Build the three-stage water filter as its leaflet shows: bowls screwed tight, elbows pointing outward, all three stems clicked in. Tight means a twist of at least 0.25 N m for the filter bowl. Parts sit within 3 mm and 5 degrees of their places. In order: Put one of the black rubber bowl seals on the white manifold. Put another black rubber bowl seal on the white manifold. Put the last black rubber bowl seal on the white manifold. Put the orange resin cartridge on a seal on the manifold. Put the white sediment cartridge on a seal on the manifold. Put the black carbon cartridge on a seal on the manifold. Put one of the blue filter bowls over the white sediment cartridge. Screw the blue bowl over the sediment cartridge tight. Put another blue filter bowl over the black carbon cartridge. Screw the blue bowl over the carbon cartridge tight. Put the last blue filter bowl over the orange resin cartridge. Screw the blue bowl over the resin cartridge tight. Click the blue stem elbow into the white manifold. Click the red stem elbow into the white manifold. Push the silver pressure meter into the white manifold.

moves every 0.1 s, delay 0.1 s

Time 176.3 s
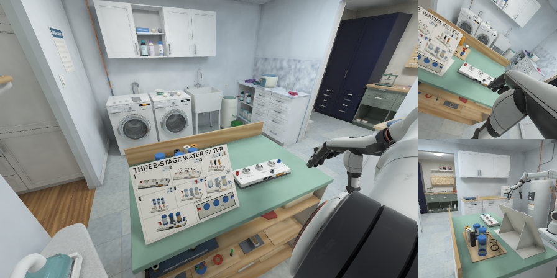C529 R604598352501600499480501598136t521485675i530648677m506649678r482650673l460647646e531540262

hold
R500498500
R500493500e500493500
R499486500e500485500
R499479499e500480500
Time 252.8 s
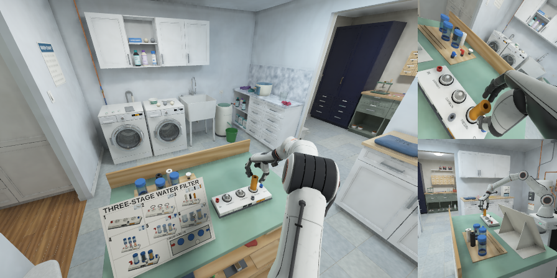C529 R568665427496600498433499574050t521530677i534602678m509601678r486559586l468558577e557567319

Rr500497505l501500504
Rr500498505l501500502
Rr500500503l501500502
Rr500501502
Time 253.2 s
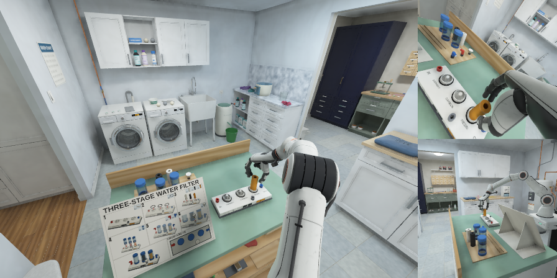C529 R568665427496600498433499574051t521530677i534602678m509602678r486556592l470556583e557567319

Rr500501502l500499502
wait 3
Rl501500500
hold
hold
R495486499
R488474499500502500500
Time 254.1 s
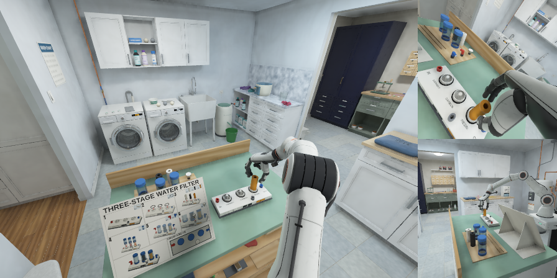C529 R568665427496600498433499574051t521530677i534602678m509602678r486557594l470556584e557567319

R473473501500506500500
R457481502500510500500
R447488505500511499500
R445493506500512499500
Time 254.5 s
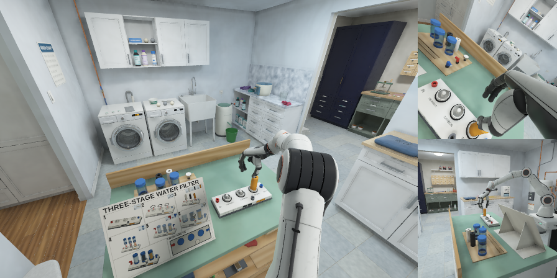C529 R552655429496600498443499582051t521530677i534602678m509602678r486557594l470556584e548559312

R446497507500512499500
R445497508501512500500
R445497509501512500500
R446498509501512499500
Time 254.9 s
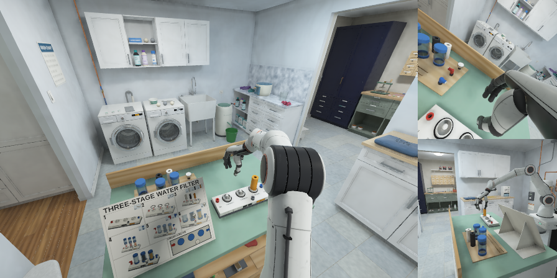C529 R528654433497600498460500591051t521530677i534602678m509602678r486557594l470556584e537555310

R446498510501511499500
R446497510501511499500
R446498510501511499500
R445498510501511500500
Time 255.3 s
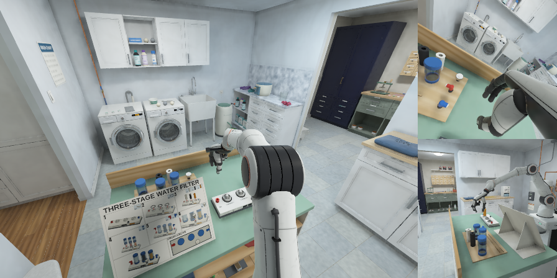C529 R508654438498600499474501597051t521530677i534602678m509602678r486557594l470556584e530555310

R446499509501511500500
R446500508501511499500
R446500508501510499500
R446500508500510499500
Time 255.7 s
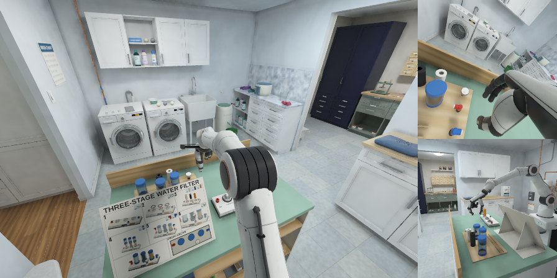C529 R484654442498600500491500600051t521530677i534602678m509602678r486557594l470556584e520558313

R447500507500510500500
R447500507501511500500
R447500507501511499500
R448503507501510499500
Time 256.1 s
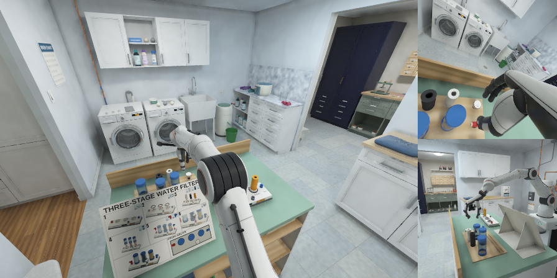C529 R461654446499600500507500600051t521530677i534602678m509602678r486557594l470556584e507567319

R450508507500510500500
R456513507500509500500
R468518505501506500500
R482520502501503500500
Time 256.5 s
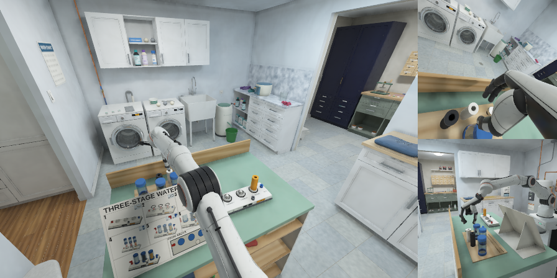C529 R440658449500600500522500598051t521530677i534602678m509602678r486557594l470556584e493584327

R494513500
hold
R501499499500500500500
hold
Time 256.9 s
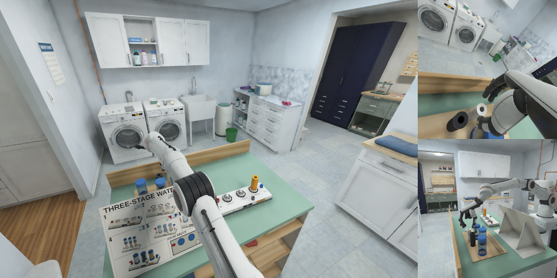C529 R437663450500600500524500597051t521530677i534602678m509602678r486557594l470556584e490590329

hold
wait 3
R502499499
R503498499
hold
